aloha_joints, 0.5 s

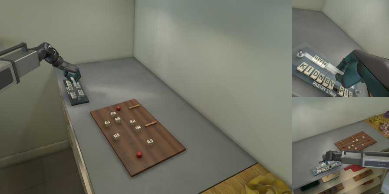R joints -37 88 133 -35 -69 64, 653 344 72, 3 -3 -100, 94 -33 4, 6, tips 14 38 121, 23 58 122, 7 60 123, -7 29 64, -17 31 56. Torso joints 631. Base. Camera 216 -673 654, 60 59 -54, 72 -69 6
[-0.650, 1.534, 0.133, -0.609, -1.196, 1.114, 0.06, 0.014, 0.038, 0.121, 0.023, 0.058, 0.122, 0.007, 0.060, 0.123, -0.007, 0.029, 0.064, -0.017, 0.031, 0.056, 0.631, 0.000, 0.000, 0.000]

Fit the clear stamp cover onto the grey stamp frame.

[-0.657, 1.530, 0.137, -0.627, -1.218, 1.150, 0.00, 0.017, 0.065, 0.108, 0.022, 0.045, 0.117, 0.005, 0.042, 0.114, -0.008, 0.029, 0.063, -0.016, 0.031, 0.057, 0.631, 0.000, 0.000, 0.000]
